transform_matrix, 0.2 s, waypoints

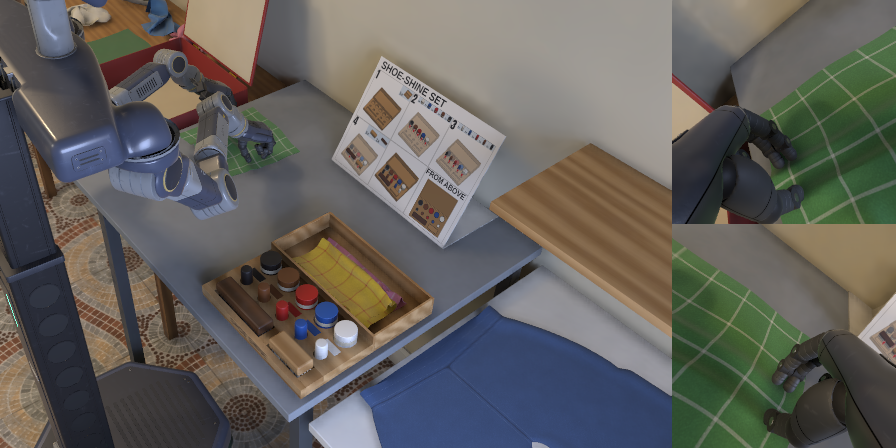R 526 189 19, 3 5 -100, 100 1 3, 24, tips 15 27 125, 23 67 125, 6 67 125, -10 40 66, -22 39 60. L 531 378 20, 3 -7 -100, -100 -3 -3, 24, tips 15 -27 124, 24 -66 126, 6 -67 125, -10 -40 66, -21 -39 59. Base. Camera -294 -1252 1290, 45 59 -67, 82 -58 4
right matrix: -0.007 1.000 0.029 0.526 0.999 0.006 0.054 0.189 0.054 0.030 -0.998 0.019; gripper: 0.024; thumb: 0.015 0.027 0.125; index: 0.023 0.067 0.125; middle: 0.006 0.067 0.125; ring: -0.010 0.040 0.066; little: -0.022 0.039 0.060
left matrix: 0.024 -0.999 0.032 0.531 -0.997 -0.026 -0.068 0.378 0.069 -0.030 -0.997 0.020; gripper: 0.024; thumb: 0.015 -0.027 0.124; index: 0.024 -0.066 0.126; middle: 0.006 -0.067 0.125; ring: -0.010 -0.040 0.066; little: -0.021 -0.039 0.059
base: 0.000 0.000 0.000

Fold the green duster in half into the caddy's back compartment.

right matrix: -0.007 1.000 0.022 0.525 0.999 0.006 0.047 0.189 0.046 0.023 -0.999 0.015; middle: 0.006 0.067 0.126; ring: -0.010 0.040 0.067; little: -0.021 0.039 0.059
left matrix: 0.023 -0.999 0.032 0.532 -0.997 -0.026 -0.068 0.378 0.069 -0.030 -0.997 0.017; thumb: 0.015 -0.028 0.125; index: 0.024 -0.067 0.126; middle: 0.006 -0.066 0.125
